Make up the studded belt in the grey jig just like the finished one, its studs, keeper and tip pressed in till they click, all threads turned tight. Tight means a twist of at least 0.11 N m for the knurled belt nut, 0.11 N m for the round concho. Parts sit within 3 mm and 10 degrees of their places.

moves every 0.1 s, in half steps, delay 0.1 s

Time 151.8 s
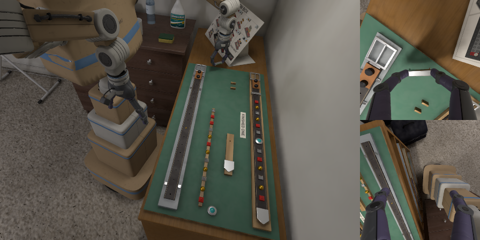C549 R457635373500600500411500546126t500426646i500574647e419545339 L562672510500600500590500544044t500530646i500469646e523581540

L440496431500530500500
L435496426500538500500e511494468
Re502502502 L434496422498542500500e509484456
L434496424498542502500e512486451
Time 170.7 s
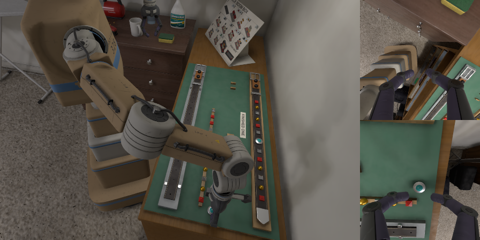C549 R533676306501600500479500402041t500471631i500528631e484582314 L466635516500600500595500531025t500521646i500480647e434546555

R497522501
R499520504
R497518503
R496514501
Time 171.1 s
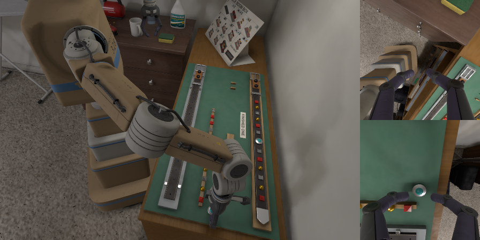C549 R533680306499600500479500402041t500471631i500528631e486584316 L466635516500600500595500531025t500521646i500480647e434546555

R497512501
R497512501
R497510501
R497510501
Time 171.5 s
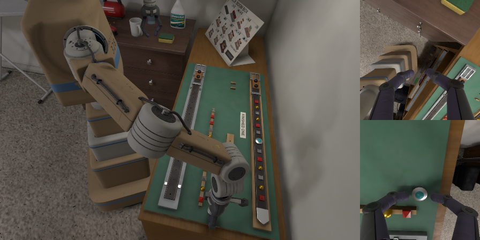C549 R533685306500600500479500402041t500471631i500528631e487586317 L466635516500600500595500531025t500521646i500480647e434546555

hold
R497500501
hold
hold
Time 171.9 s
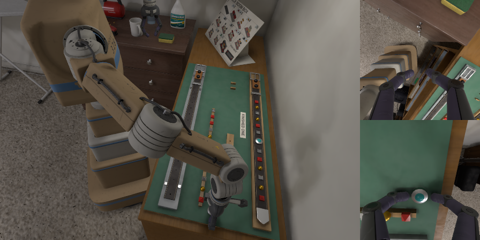C549 R533686307500600500479500402041t500471630i500528630e488587318 L466635516500600500595500531025t500521646i500480647e434546555

R497498501t500505500i500495500
R497496501
hold
Rt500503500i500496500
Ri500496500
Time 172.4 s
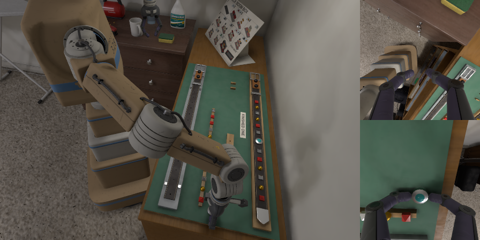C549 R533686307500600500480500402032t500475630i500524630e488587318 L467635516500600500595500531025t500521646i500480647e434546555

Rt500497500i500496500
Rt500499500i500499500
Rt500501499i500497499
Rt500503499i500496498
Rt500504499i500495498
hold
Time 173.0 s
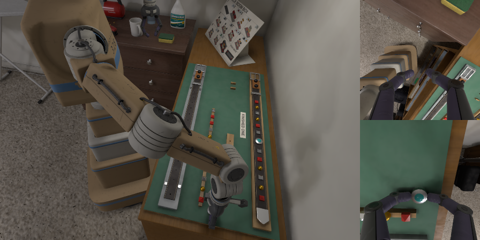C549 R533686306500600500479500402028t500476629i500521630e487587318 L466635516500600500595500531025t500521646i500480647e434546555

R497490501
R497482501t500503499i500495499
R497470501
R497464501t500504499
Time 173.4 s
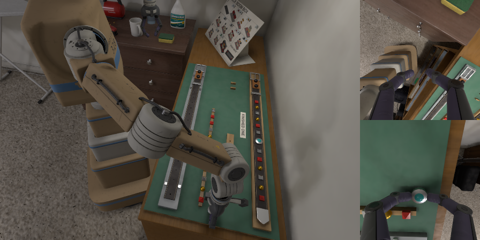C549 R533684306500600500479500402028t500476630i500520630e487586317 L466635516500600500595500531025t500521646i500480647e434546555

R497462501
R497462501
R497476503
hold
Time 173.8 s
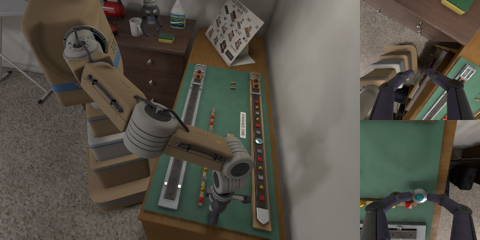C549 R533677306500600500479500402027t500477630i500520631e485583315 L466635516500600500595500531025t500521646i500480647e434546555

R497496501
hold
hold
R496494507500498500500
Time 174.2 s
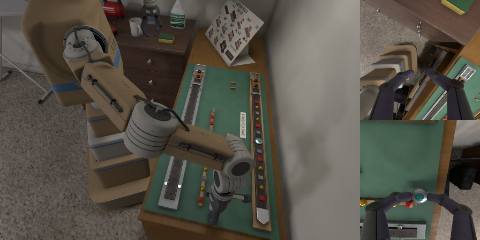C549 R533677306500600500479500402027t500477630i500520631e485583315 L466635516500600500595500531025t500521646i500480647e434546555

R493494517500494500500
R488496538500484500500
R483496560500474500500
R479496584500462500500
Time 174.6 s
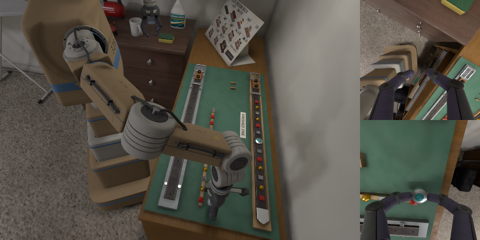C549 R532677312499600500488500401027t500477630i500520631e484582314 L466635516500600500595500531025t500521646i500480647e434546555

R474496599500454500500
R473496605502450501500
R471496608502446501500
R471496608502444501500e528488524
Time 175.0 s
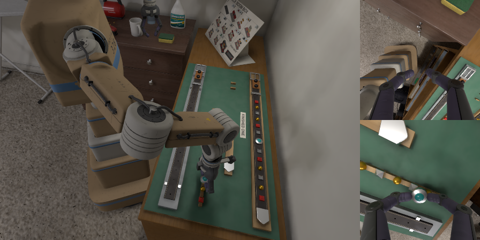C549 R527677334500600499523499403027t500477630i500520631e483581314 L466635516500600500595500531025t500521646i500480647e434546555

R472496607502444501500
R471496608502444501500
R472498607502446501500
R473496611502444501500
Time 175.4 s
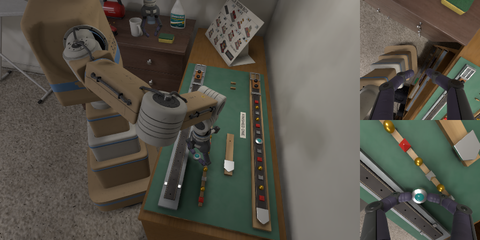C549 R521677357500600499561500421027t500477630i500520631e490580320 L466636516500600500595500531025t500521646i500480647e434546555

R471496608502446501500
R473496605502448501500e549490577
R473498603500450500500e548494585
R477496589500460500500e538496577
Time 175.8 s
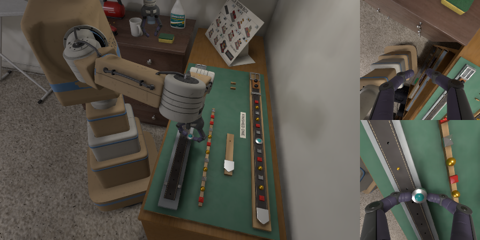C549 R516677380500600500588500453027t500477630i500520631e501578335 L466635516500600500595500531025t500521646i500480647e434546555

R482498570502470501500
R486502544502482501500
R491504520502492501500
R498502508
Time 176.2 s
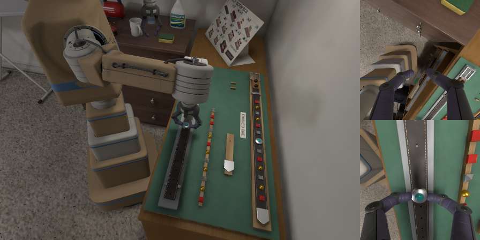C549 R512677394500600500596500471027t500477630i500520631e507578348 L466636516500600500595500531025t500521646i500480647e434546555

hold
R498498499500500500500
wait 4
R499498497
R499498496
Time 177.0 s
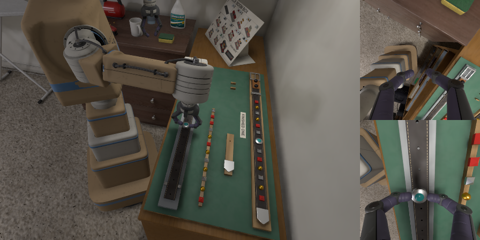C549 R512678394500600500596500471027t500477630i500520631e508579349 L466636516500600500595500531025t500521646i500480647e434546555

hold
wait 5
R498498499
R498500499
R498502499498500499500
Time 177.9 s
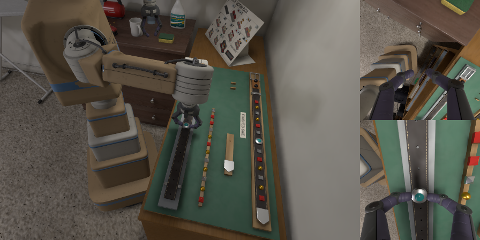C549 R513678394500600500596500471027t500477630i500520631e508579349 L466635516500600500595500531025t500521646i500480647e434546555

R498502499
R498502499
R497504501
hold
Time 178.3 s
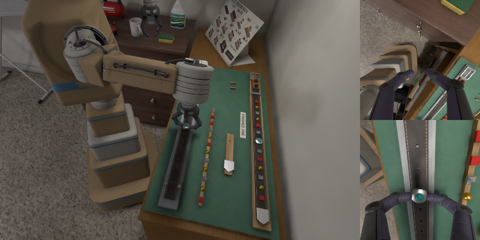C549 R513679394500600499596500471027t500477630i500520631e508579349 L466636516500600500595500531025t500521646i500480647e434546555

hold
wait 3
R498500499
R498504499
R498504499
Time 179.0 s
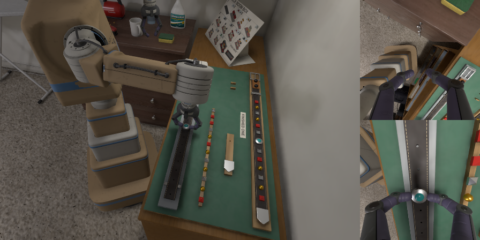C549 R513680394500600499596500471027t500477630i500520631e508580350 L466636516500600500595500531025t500521646i500480647e434546555

R498504499
Rt500502499i500494497
hold
R498500499t500502500
Ri500495498
R498500499500506500500t500503500i500494498
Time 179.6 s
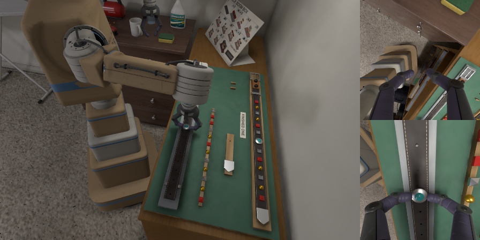C549 R513681394500600499596500471027t500477629i500520630e508581350 L466636516500600500595500531025t500521646i500480647e434546555

R496498499500542500500t500505499i500492497
R496498499500582500500
R496500499501600498500
R496500499501602498500
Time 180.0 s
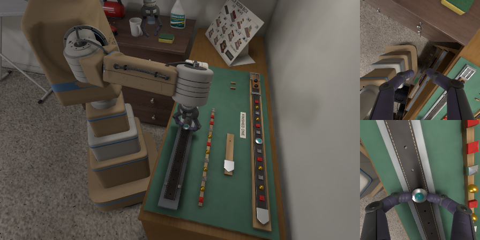C549 R513681394499600499582500443026t500477629i500520630e508582349 L466636516500600500595500531025t500521646i500480647e434546555

R496500499500602500500
R496500499500606500500
R496500499500604500500e500506500
R496500499500604500500
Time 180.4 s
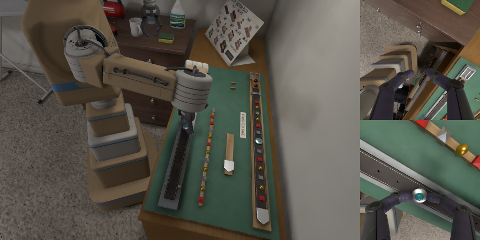C549 R512681394500600500529500404026t500477629i500520630e507585348 L466636516500600500595500531025t500521646i500480647e434546555

R496500499500602500500
R498500499500604500500
R498500499500604500500
R498500499500604500500
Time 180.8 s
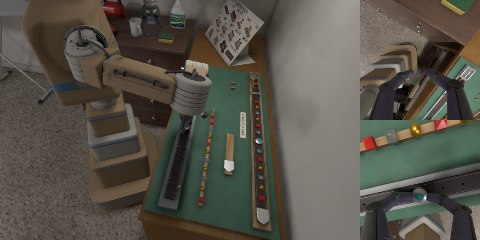C549 R512681394500600500445500416026t500477630i500520630e507586347 L466635516500600500595500531025t500521646i500480647e434546555

R498500499500606500500
R498500499500604500500e501506504
R498500499499602502500e503494509
R498500499499604502500e505492512
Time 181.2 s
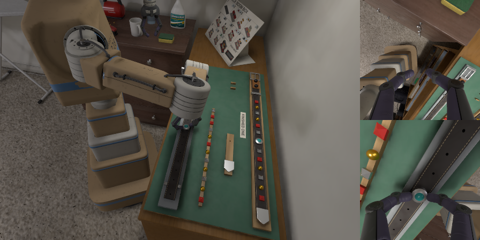C549 R512681394500600500402500478026t500477630i500520630e507589346 L466635516500600500595500531025t500521646i500480647e434546555

R498500499500604500500
R498500499500604500500
R498500499500606500500e501504504
R498500499500604500500e503490505
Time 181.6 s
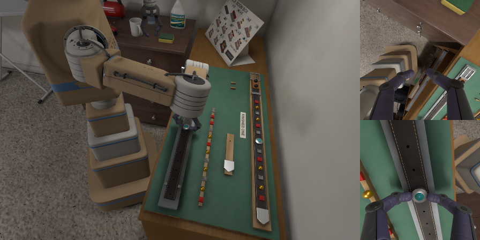C549 R512681394500600500415500553026t500477630i500520630e507588347 L466636516500600500595500531025t500521646i500480647e434546555

R498500499500606500500
R498500499500604500500
R498500499502606501500e499508497
R498500499502604501500e501494503
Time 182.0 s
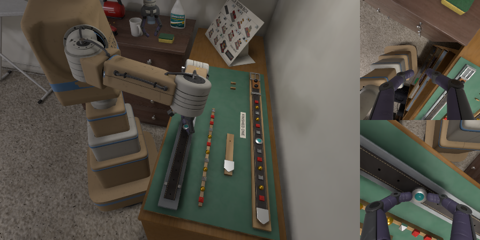C549 R513681394500600499476501597026t500477630i500520630e507588347 L466636516500600500595500531025t500521646i500480647e434546555

R499500497500604500500
R499500497500604500500
R497500497500604500500
R497500497500604500500e499506497
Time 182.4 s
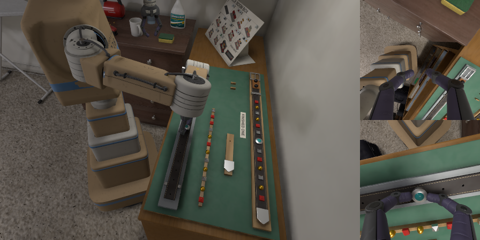C549 R513681394500600500551500586026t500477630i500520630e507588347 L466636516500600500595500531025t500521646i500480647e434546555

R496500499500604500500
R496500499500596500500
R498500499501562498500
R498500499501522498500
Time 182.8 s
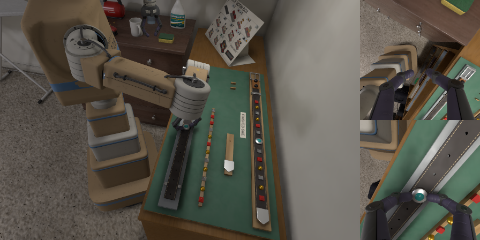C549 R513681394500600500596501528026t500478630i500520630e506590347 L466636516500600500595500531025t500521646i500480647e434546555

R498500499500506500500
hold
hold
R498498499500494500500t500503499i500494498
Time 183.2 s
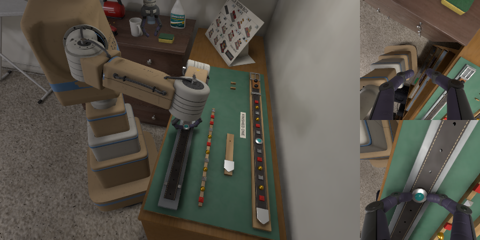C549 R513681394500600500598500518026t500477630i500520630e506590346 L466635516500600500595500531025t500521646i500480647e434546555

R497498501500482500500t500501499i500498499e502492501
R496498501500448500500t500499500i500501500e506476508
R496498501500412500500t500497500i500503500
R497498501500394500500t500495501i500504500
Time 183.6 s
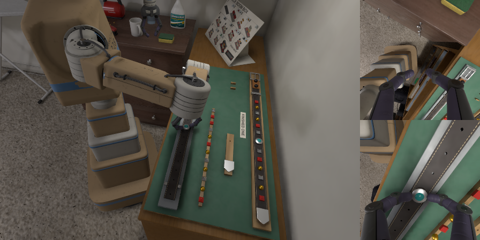C549 R513681394500600500593500536028t500477629i500521630e507588347 L466636516500600500595500531025t500521646i500480647e434546555

R496498501500392500500e503488505
R496496499500394500500t500498500i500503500
R497496501500392500500i500502500
R497498501500390500500i500502500
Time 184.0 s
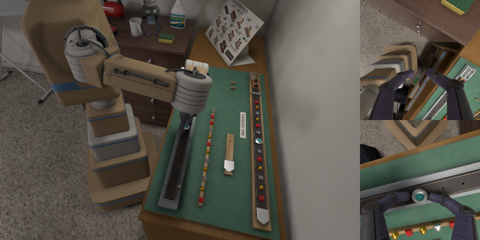C549 R512681394500600500548500588036t500472630i500524630e507585348 L466635516500600500595500531025t500521646i500480647e434546555

R497498501500392500500
R496496499500392500500
R496496499500394500500
R498498499500392500500
